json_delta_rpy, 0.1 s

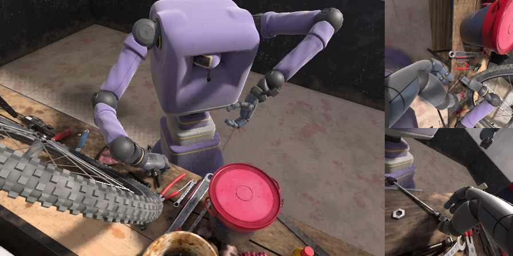R 511 -322 34, -1 -1 -100, 2 100 -1, 32, tips 17 16 106, 26 63 107, 7 63 107. L 477 -42 212, 0 -100 -1, -27 -1 96, 34, tips 17 -15 105, 26 -65 106, 7 -65 106. Camera 1004 -402 757, -65 27 -71, 32 94 7

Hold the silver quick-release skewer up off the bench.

{"right": {"position": {"x": -0.2, "y": 0.9, "z": -2.5}, "rotation": {"roll": 0.0, "pitch": 0.1, "yaw": -0.3}}}
